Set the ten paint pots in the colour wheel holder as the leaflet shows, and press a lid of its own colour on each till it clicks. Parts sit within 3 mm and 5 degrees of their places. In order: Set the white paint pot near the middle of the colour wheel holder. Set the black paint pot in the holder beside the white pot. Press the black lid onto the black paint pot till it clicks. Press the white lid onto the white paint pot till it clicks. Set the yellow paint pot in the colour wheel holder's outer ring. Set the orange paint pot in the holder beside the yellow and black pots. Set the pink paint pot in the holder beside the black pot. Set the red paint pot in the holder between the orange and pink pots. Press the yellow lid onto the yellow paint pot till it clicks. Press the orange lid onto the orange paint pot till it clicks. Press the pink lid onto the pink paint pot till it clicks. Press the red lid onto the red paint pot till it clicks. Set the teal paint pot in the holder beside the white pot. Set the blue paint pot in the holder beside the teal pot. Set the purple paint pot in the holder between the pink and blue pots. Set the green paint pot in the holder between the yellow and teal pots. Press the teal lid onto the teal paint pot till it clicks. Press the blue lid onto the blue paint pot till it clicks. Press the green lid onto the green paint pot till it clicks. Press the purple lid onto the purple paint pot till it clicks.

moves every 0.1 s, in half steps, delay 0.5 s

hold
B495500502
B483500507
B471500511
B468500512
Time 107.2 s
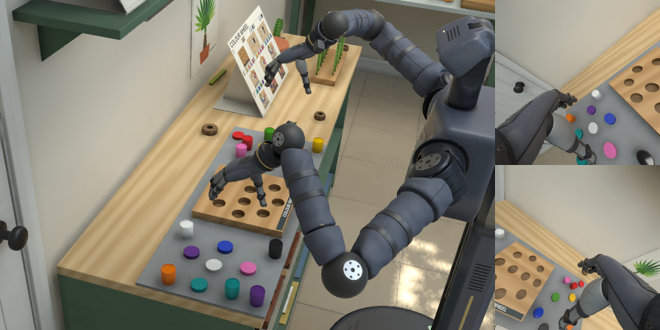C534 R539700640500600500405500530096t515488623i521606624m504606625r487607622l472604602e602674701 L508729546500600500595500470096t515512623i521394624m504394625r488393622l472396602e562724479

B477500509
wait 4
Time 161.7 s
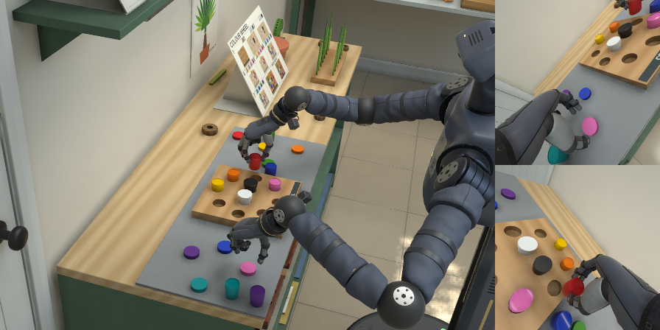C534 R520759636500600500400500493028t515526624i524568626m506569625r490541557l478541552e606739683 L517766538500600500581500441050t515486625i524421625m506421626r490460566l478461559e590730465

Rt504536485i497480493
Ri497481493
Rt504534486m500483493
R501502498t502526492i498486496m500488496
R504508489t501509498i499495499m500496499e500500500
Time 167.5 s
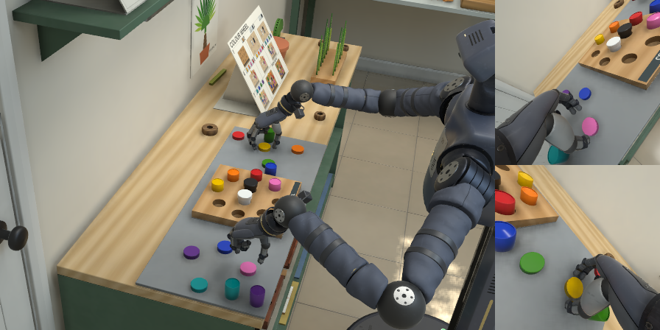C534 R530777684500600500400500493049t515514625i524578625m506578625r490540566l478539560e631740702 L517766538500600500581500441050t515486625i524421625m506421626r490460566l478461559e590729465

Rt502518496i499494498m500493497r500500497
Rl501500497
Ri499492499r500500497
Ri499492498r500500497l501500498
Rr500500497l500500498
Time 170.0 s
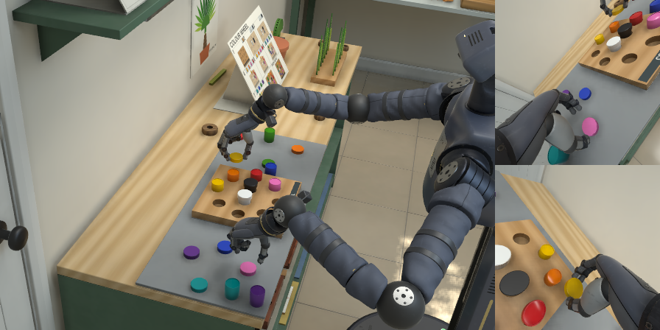C534 R504760638501600500400501493035t515520624i524570625m506570625r490542556l478541551e599734677 L517766538500600500581500441050t515486625i524421625m506421626r490460566l478461559e590730465

R495504493
hold
hold
hold
hold
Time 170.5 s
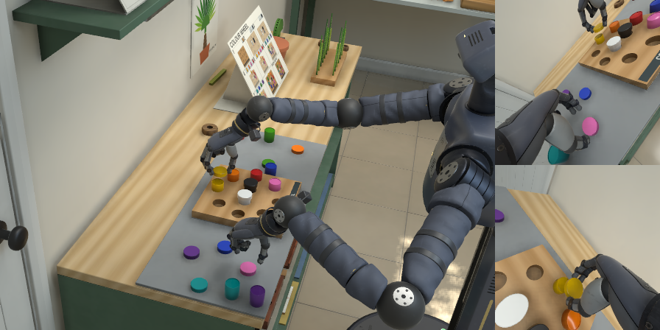C534 R494760619501600500400501493035t515520624i524570625m506570625r490542556l478541551e588728658 L517766538500600500581500441050t515486625i524421625m506421626r490460566l478461559e590730465

R500508488t502528493i498486497m500487496r500500501l500500501
R498516478t504542484i497479493m500480492
R498516483t505547480i497476492m500478491
R498514495t505547479i496475491m499477490r500501499l500500499
R500514500i496475491
R502516501t506547479
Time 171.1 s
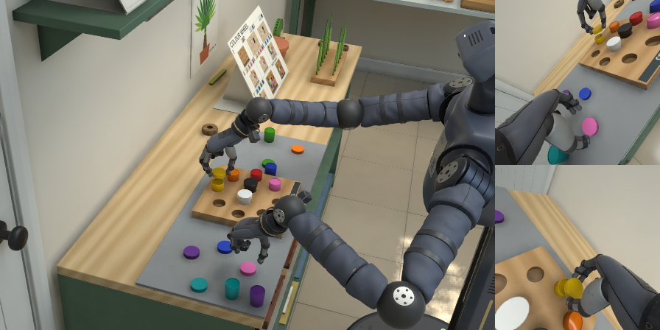C534 R493760619500600500400500493035t515520624i524570625m506570625r490542556l478541551e588728657 L517766538500600500581500441050t515486625i524421625m506421626r490460566l478461559e590730465

R502520501
R500526500
R500532500t506545481i497476492m500478491
R502540501t506544481
R501530503t505542483i497479493m501480492
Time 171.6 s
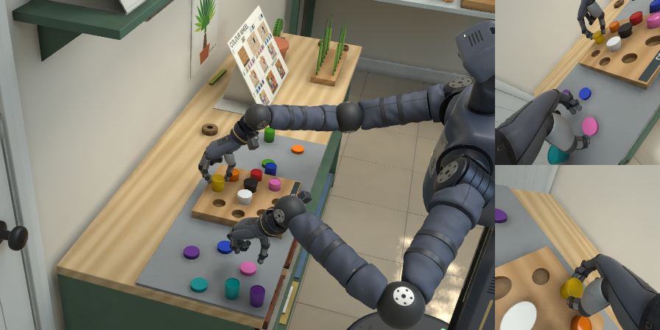C534 R493764616500600500400500493033t514521624i523569625m505570625r490543556l478541551e588730654 L517766538500600500581500441050t515486625i524421625m506421626r490460566l478461559e590730465

R501514503
R499512502
hold
R502512501
hold
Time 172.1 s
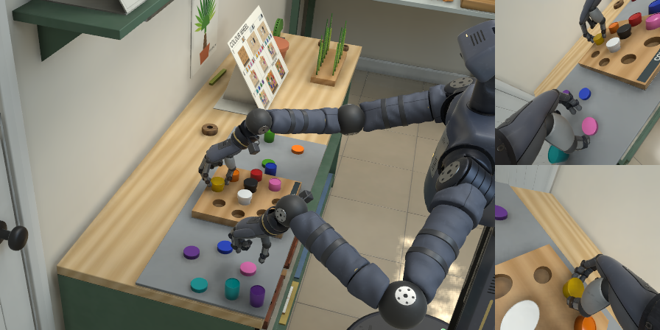C534 R493767615499600500400499493033t514522624i525569625m505570625r490543556l478541551e588731654 L517765538500600500581500441050t515486625i524421625m506421626r490460566l478461559e590730465

R497502501500500500500
hold
hold
hold
R500500500
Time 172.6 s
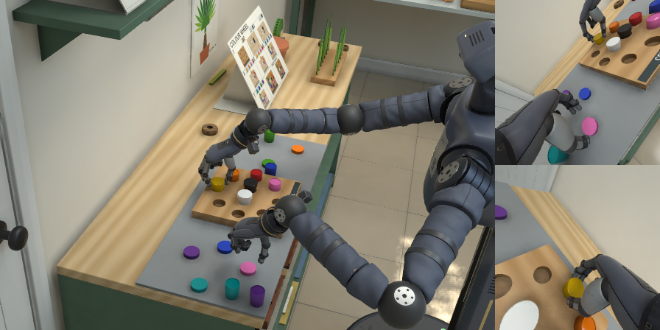C534 R493767615500600500400500493033t514521624i525569625m506570625r490543556l478541551e588731654 L517765538500600500581500441050t515486625i524421625m506421626r490460566l478461559e590730465

hold
hold
hold
Rt506541484i497480494m499480492
Rt503521495i498490498m499490497
Rt500499500i499500500m500500501
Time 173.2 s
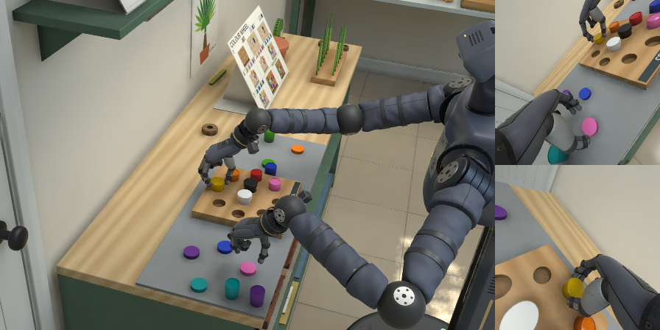C534 R493767615500600500400500493033t514521624i525569625m507570625r490543556l478541551e588731654 L517765538500600500581500441050t515486625i524421625m506421626r490460566l478461559e590730465

Rt500498500i499501500m500501500
Rt500498500i500503500m501503500
Rt500497499i500504499m501504499
Rt500492500i500509500m500509500r500498502l501499502
Rt500494500i499507500r500499504l500499503
Rt501498500i499504500m500503500r500497505l501497504
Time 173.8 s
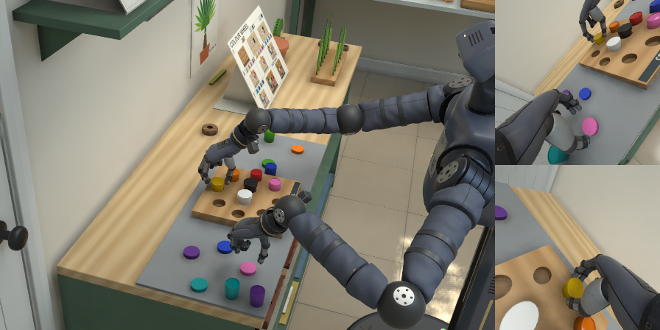C534 R493767615499600500400499493036t514519625i525570626m506571626r490543556l478541551e588731654 L517765538500600500581500441050t515486625i524421625m506421626r490460566l478461559e590730465

R500500500t501502500r500499506l501499505
hold
Rr500500504l500501503
Rl500500502
R500502500r500500502
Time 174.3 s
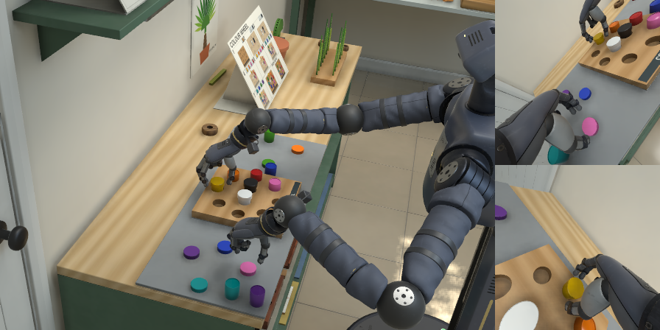C534 R493767615500600500400500493052t514512624i524579625m506580625r490542559l478540553e588731654 L517766538500600500581500441050t515486625i524421625m506421626r490460566l478461559e590730465

R502508501501500498500l500500501
R503508502
hold
hold
R500498500
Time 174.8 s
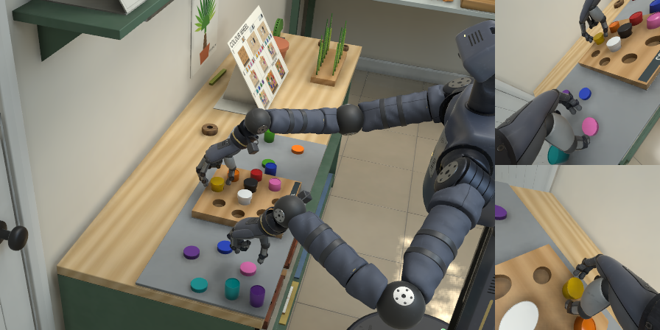C534 R493767615500600500400500493050t515514624i524579625m507579625r490540565l479539558e588731654 L517766538500600500581500441050t515486625i524421625m506421626r490460566l478461559e590730465

R500486500
R502470501
R515466518
R538470539500502500500
R557480562500504500500
R568486575498504499500
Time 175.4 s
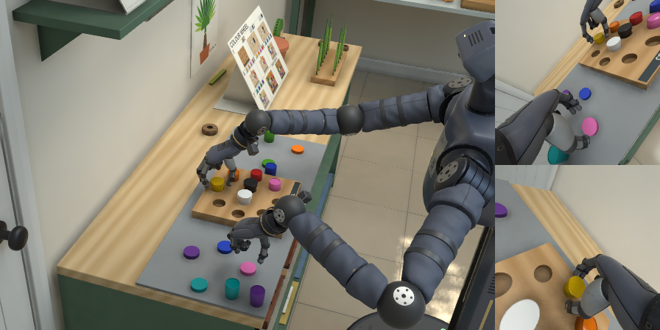C534 R493768616500600500400500493050t515514624i524579625m507579625r490540566l478539559e588731654 L517766538500600500581500441050t515486625i524421625m506421626r490460566l478461559e590730465

R574494581498506499500
R576498582501506498500
R577502580501506498500e562516581
R577504580499508497500
R576506582499508497500
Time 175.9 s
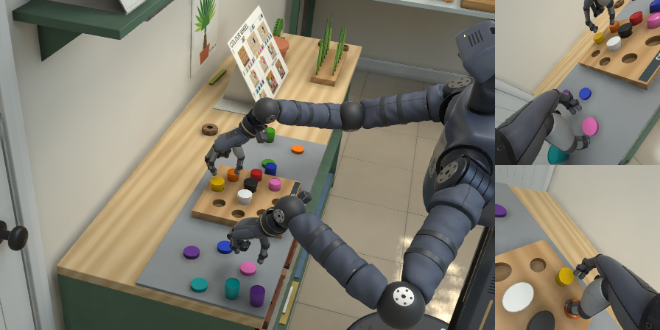C534 R500761623500600501400500494050t515514624i524579625m507579625r490540566l478539559e592733664 L517766538500600500581500441050t515486625i524421625m506421626r490460566l478461559e590730465

R576508582499508497500
R574508581501506498500
R574510581500506500500
R574512581498506499500
R575512579499506497500
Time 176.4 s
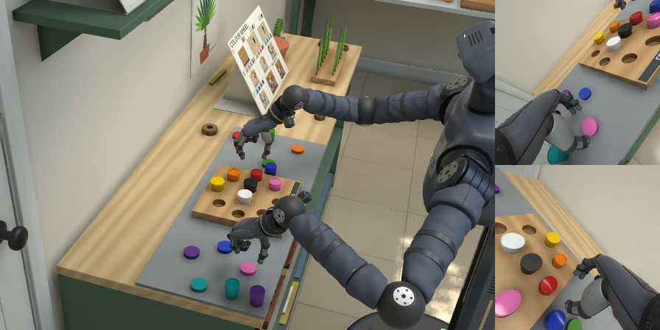C534 R521760645500600500400500500050t515514624i524579625m507579625r490540566l478539559e609740686 L517766538500600500581500441050t515486625i524421625m506421626r490460566l478461559e590730465

R571514574501506498500
R565516568
R550516553500502500500
R533514535
R515510518499502497500
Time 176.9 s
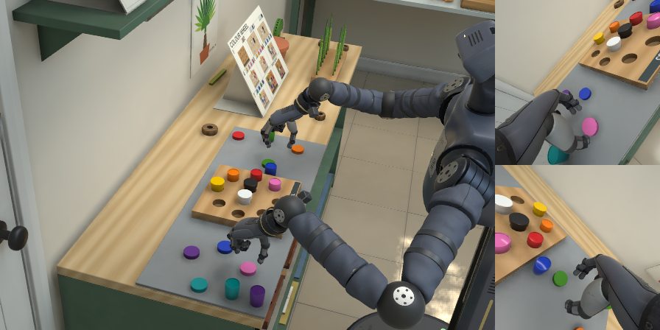C534 R541763667500600500400500507050t515514624i524579625m507579625r490540566l478539559e632741702 L517766538500600500581500441050t515486625i524421625m506421626r490460566l478461559e590730465

R506506506
hold
R500500500
hold
hold
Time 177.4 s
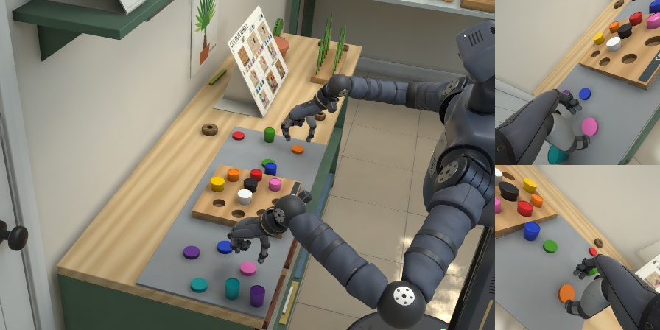C534 R557766683500600500401500510050t515514624i524579625m507579625r490540566l478539559e653736712 L517765538500600500581500441050t515486625i524421625m506421626r490460566l478461559e590730465

R497510501501500503500
R497522501
R500532500
R500538500
R499534502
R500526500
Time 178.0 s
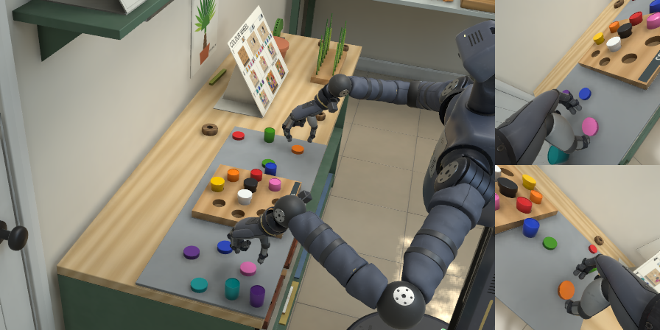C534 R558767683501600500401501511050t515514624i524579625m507579625r490540566l478539559e654735712 L517766538500600500581500441050t515486625i524421625m506421626r490460566l478461559e590730465

R500512500
R500504500
hold
Rt500501500
Rt500504500i500496500m500496500
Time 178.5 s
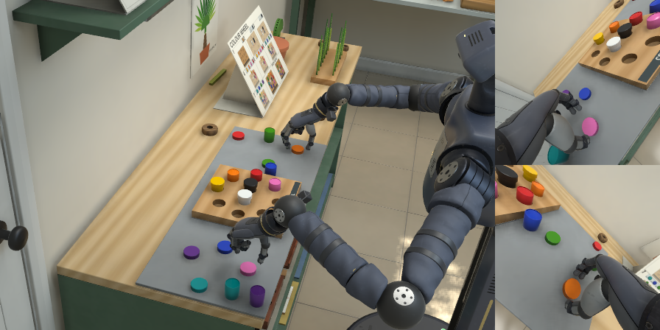C534 R557775684500600500401500511050t515514624i524579625m507579625r490540566l478539559e656738711 L517766538500600500581500441050t515486625i524421625m506421626r490460566l478461559e590730465

Rt500512500i500488500m500488500
R500500500i500488500
Rt500513500i500490500m500490500
Rt500503499i499499499m499499499
Rt501509498i499498499m499498499r500500499l501500499
Rt501515496i499495498m499495497r500500497l501500497
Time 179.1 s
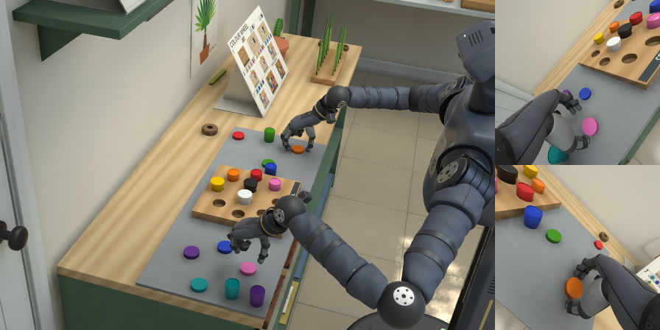C534 R557777684500600500401500511047t515515624i524577625m507577625r490540566l478539559e656738710 L517766538500600500581500441050t515486625i524421625m506421626r490460566l478461559e590730465

Rt501517497i499494499m500494498
Ri499492499m500493498r500500497
Rr500500497l500500498
Ri499492498l500500498
Rr500500497l500501498
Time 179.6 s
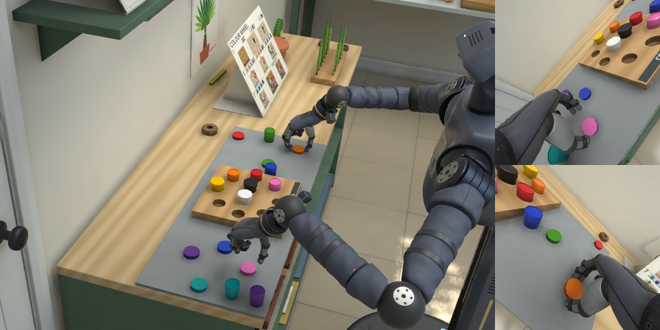C534 R557777684500600500401500511037t515518625i524570625m506570625r490540565l479539559e656738710 L517766538500600500581500441050t515486625i524421625m506421626r490460566l478461559e590730465

hold
R500500500m500493498r500500497l500501498
R498494499
R494482494
R487470486r499501499l500501498
R467464465e451506489
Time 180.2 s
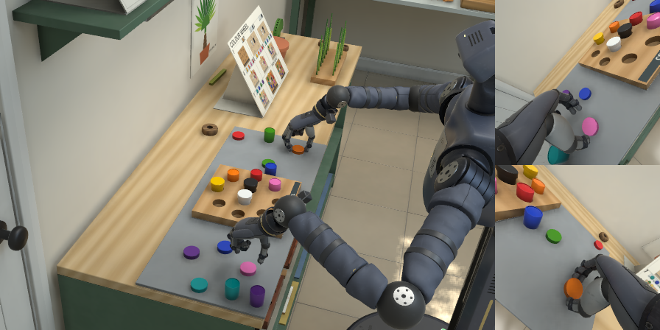C534 R557777684500600500401500511036t515519624i524570625m506570625r491540560l479540554e656738710 L517766538500600500581500441050t515486625i524421625m506421626r490460566l478461559e590730465

R446462445
R431464431t500516497r500501499
R425470426
R424472423
R424476423r500502499
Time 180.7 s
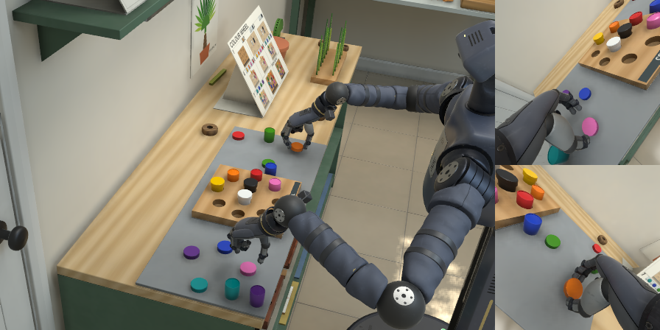C534 R555772681500600500401500511036t515519624i524570625m506570625r490541557l478541552e654738710 L517765538500600500581500441050t515486625i524421625m506421626r490460566l478461559e590730465

R424478423
R424482423
R424484423
R424488423
R428492428
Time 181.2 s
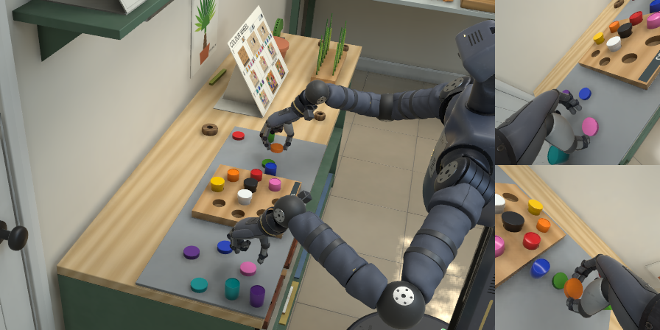C534 R535763662500600500401500511036t514519624i524570625m506570625r490542556l478542551e628743699 L517766538500600500581500441050t515486625i524421625m506421626r490460566l478461559e590730465

R437496437
R455504454
R472508473t502516497
R487506490
hold
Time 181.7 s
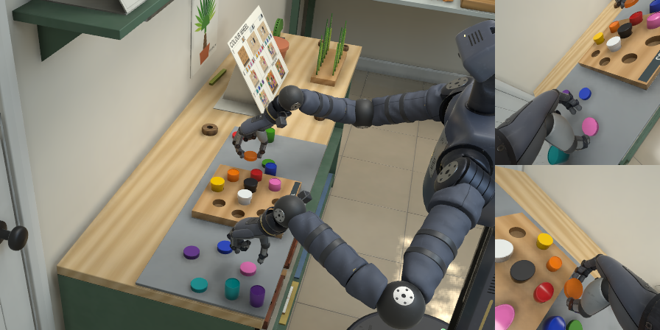C534 R514759641501600500401501511036t514519624i524570625m506570625r490543556l478542551e605740680 L517766538500600500581500441050t515486625i524421625m506421626r490460566l478461559e590730465

hold
R500500500499500502500
hold
hold
hold
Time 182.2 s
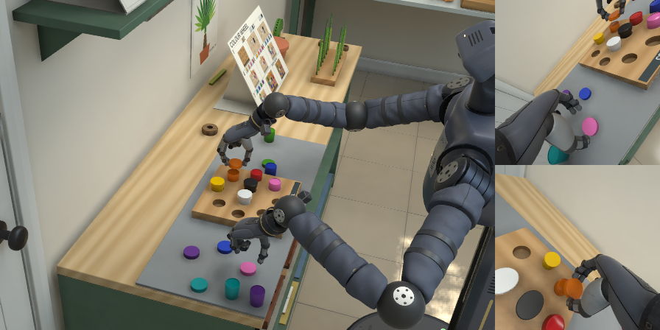C534 R505760632500600501401500511036t514519624i524570625m506570625r490543556l478542551e596736669 L517766538500600500581500441050t515486625i524421625m506421626r490460566l478461559e590730465

R497508489t503527493i499487497m500487496r500499501l500500501e497496498
R494514478t505542485i498479494m499480492
R495514484t506547480i497477492m499478490
R498514492t506547479i496475491m499477489 L500502500
R500516500t507547479r500501499 L502512501
R502516501m500477490l500500499 L501524503
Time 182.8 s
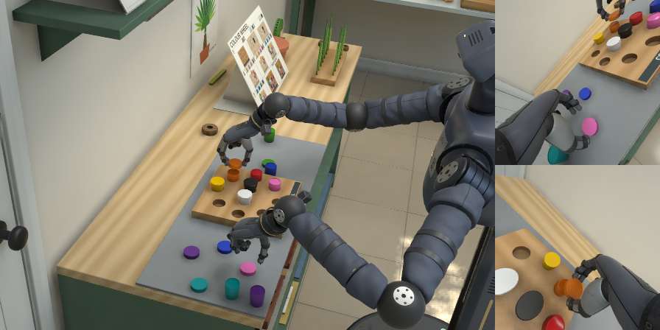C534 R505760632499600500401499511036t514519624i524570625m506570625r490543556l478542551e596737669 L517766538500600500581500441050t515486625i524421625m506421626r490460566l478461559e590730465

R501522503i497474491 L500536500
R499528502 L500544500
R500534500t506545481i496476492m498478491 L500540500
R501542498t506543483i495478493m498479492 L497530501
R501530498t506541484i496479494m498481493 L496520503
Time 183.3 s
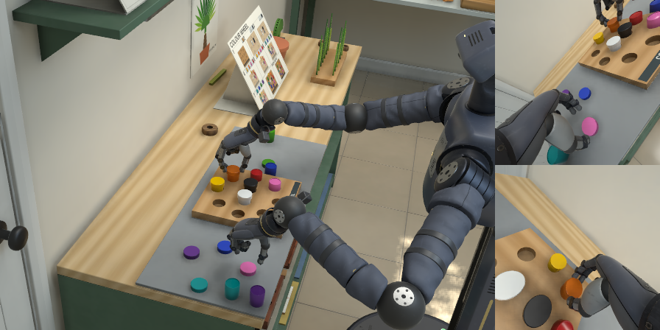C534 R504764629499600500401499511033t514521624i524569625m506569625r490543557l478542552e595737667 L517767538500600500581500441050t515486625i524421625m506421626r490460566l478461559e590730465

R500514500t506539486i497480494m499482493
R500510500
hold
Lt500499500
hold
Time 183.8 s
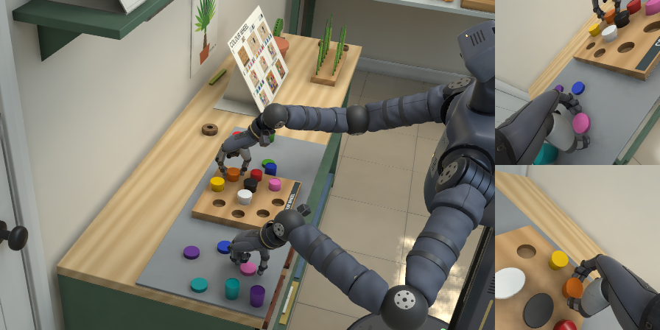C534 R504767629498600500401498511033t512521624i524569625m506569624r490543556l478542551e596739667 L517776538500600500581500441050t515486625i524421625m506421626r490460566l478461559e591733466

Rt507542483i497478492m500480492
Rt508544482i497477492m500479492 Lt501498500
L497502498t501498499
Rt508545481i496476492m499478491 L496502500
hold
Rt507543483i496478493m498480492 Lt500501500m500500499
hold
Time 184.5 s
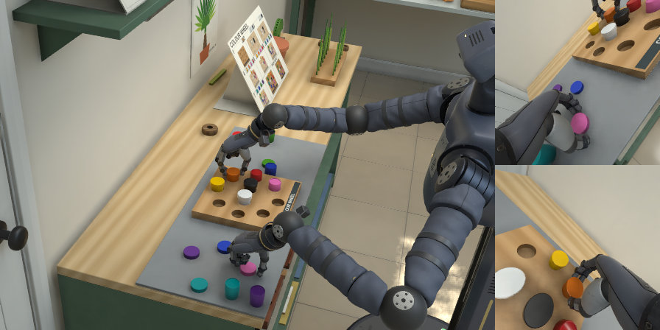C534 R504767629499600500401499511033t512521624i524569625m506569625r490543556l478542551e596739667 L517777538500600500581500441050t515486625i524421625m506421625r490460566l478461559e591733466

R501512498
R497502501500500500500 Lm500500501
Lm500500501
Li499500500
hold
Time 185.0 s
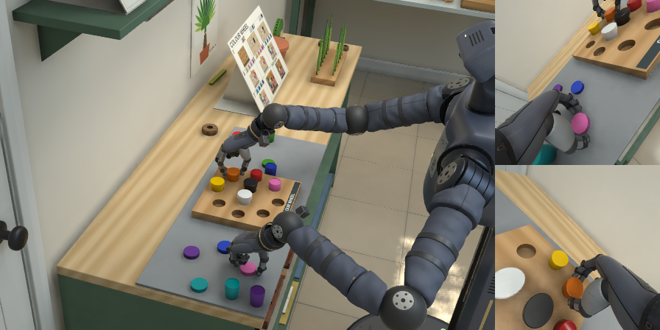C534 R504767629499600500401499511033t512521624i524569626m506569625r490543556l478542551e596739667 L517777538500600500581500441048t516484624i524421625m506421625r490460566l478461559e591734466

R500500500
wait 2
Ri497477492 Lm500499500
Li501500500
Rt504523494i498488497m501489496 Lt500492500i501508500m500508500
Rt500499500i499500500m500499500 L500502500t500488500i500512500m500512500
Rt500499500i499502500m500501500 Li500512500m500512500
Rt500498500i500503500m499503500 Lt499500500i499500500m500500499
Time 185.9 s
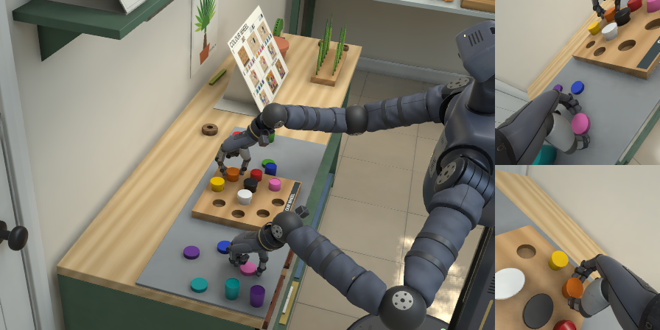C534 R504767629499600500401499511033t512521624i524569626m505568625r490543556l478542551e596739667 L516777538500600500581500441048t515485624i523421625m506422625r490460566l478461559e591734466

Rt500498500i500504500m500504500 Lt500494499i499501499m500502498r500500499l501500499
Rt501494499i500507500m500508500r500499502l500499501 Lt501488497i499504498m500504497r500500497l501500497
Rt502494500i500507500m501508500r500496504l501497503 L500504500t501486497i499506498m500506498
Rt502497500i499504500m501505500r500499505l500499504 Lt501485497i499508499m500507499r500500497l501500497
Rt502501500r500499503l501499503 Lr500500497l500500498
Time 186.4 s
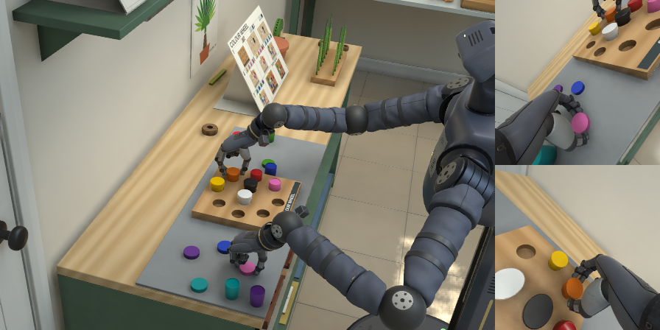C534 R504767629499600500401499511037t512518624i524571626m505570625r490543556l478542551e596739667 L516777538500600500581500441037t515480625i524429626m506427626r490460566l478461559e591733466

Rm501500500r500501505l501500506 Ll500500498
Rt501502500 Lm500507498r500500497l500500498
hold
R500504500r500500502 Lr499499497l500499498
R500508500
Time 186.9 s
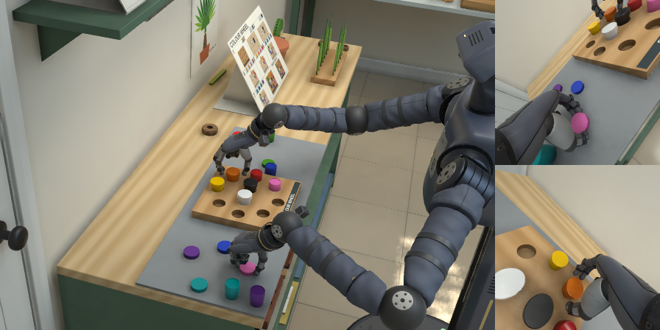C534 R504767629499600500401499511052t513512624i524579626m505579625r490540559l478539553e596739667 L517777538500600500581500441036t515479624i524428625m506427625r491460562l479461556e591734466

R501508498501500498500r500499501 L500502500
L500500500t501486497i500506498r500499499l500499498
R500498500 L501492503
L503478511
R502488501 L507468532i499506499r500499499
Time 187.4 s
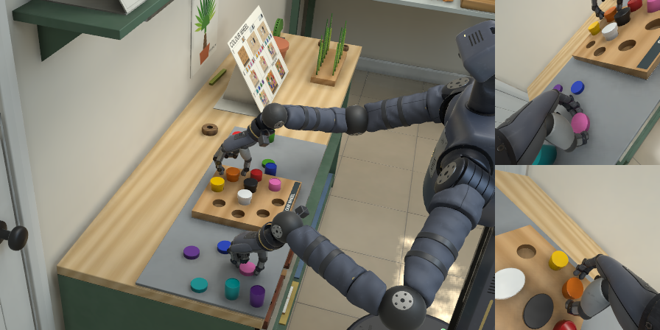C534 R504767629499600500401499511049t514515624i523579626m506579625r490541565l479539559e596739667 L516777538500600500581500441035t515479624i523429626m506428625r490460558l479460553e591734466

R501472503 L512464560
R500464521500498500500 L517466585
R502468549500496500500 L519470598
R503478580498496499500 L521472601500502500500
R505488601498494499500 L522476604
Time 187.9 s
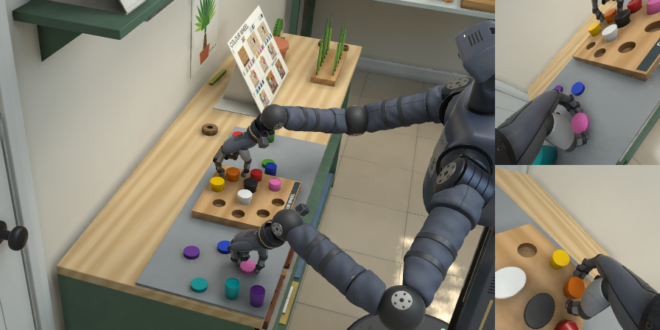C534 R504768629500600501401499511049t514515624i523579626m506579625r490540566l479539559e596739667 L517775539500600500581500441035t515479624i524429625m506428625r490459557l478459551e591733466

R507496610500492500500 L522478604
R506502611500490500500 L522480604
R505506610501490498500 L522484604
R505508610501490498500 L522486604
R505510610500490500500 L522486604
